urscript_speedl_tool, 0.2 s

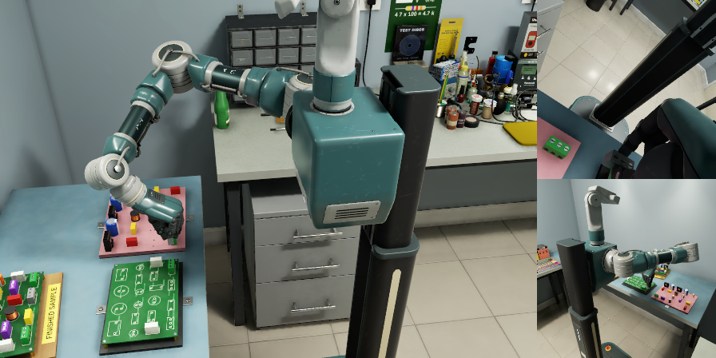R -232 807 953, 3 100 1, 99 -3 11, 1, tips 15 35 124, 16 58 125, 7 44 63, -10 41 56, -22 41 51. Base. Camera 885, 0 56 83, 100 0 0

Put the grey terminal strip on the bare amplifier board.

speedl(in_tool([-0.269, 0.006, 0.012, -0.01, 0.00, 0.02]), a=5)
rq_move(255)
set_thumb([0.000, 0.000, 0.000])
set_index([0.000, 0.000, 0.000])
set_middle([0.000, 0.000, 0.000])
set_ring([-0.001, 0.006, -0.003])
set_little([0.000, 0.000, 0.000])
set_base([0.000, 0.000, 0.00])
